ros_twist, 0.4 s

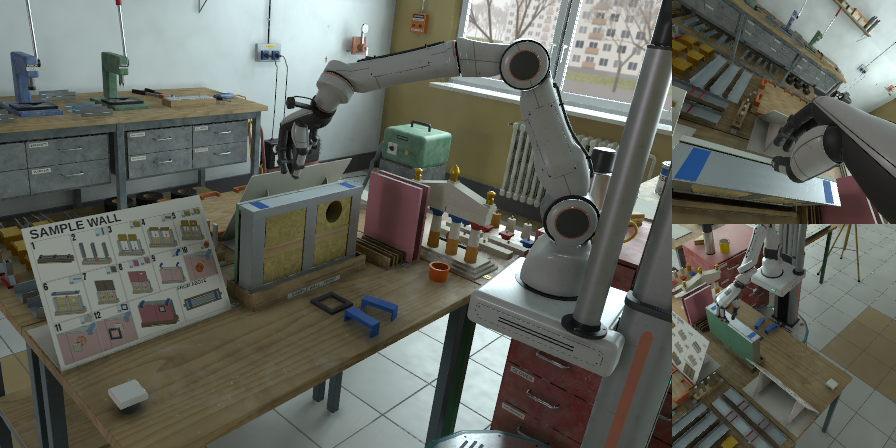R 726 208 327, 5 2 -100, 94 -34 4, 18, tips 21 47 177, 34 86 178, 9 86 178, -14 57 93, -30 56 84. Base. Camera -252 1315 759, 55 -75 -36, -78 -62 9

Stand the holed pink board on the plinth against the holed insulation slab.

twist: {linear: {x: -0.003, y: -0.235, z: 0.023}, angular: {x: -0.04, y: 0.07, z: -0.72}}
gripper: {position: 0.018}
thumb: {thumb_x: 0.000, thumb_y: 0.000, thumb_z: 0.000}
index: {index_x: 0.000, index_y: 0.000, index_z: 0.000}
middle: {middle_x: 0.000, middle_y: 0.000, middle_z: 0.000}
ring: {ring_x: 0.000, ring_y: 0.000, ring_z: 0.000}
little: {little_x: 0.000, little_y: 0.000, little_z: 0.000}
cmd_vel: {linear: {x: 0.000, y: 0.000}, angular: {z: 0.000}}
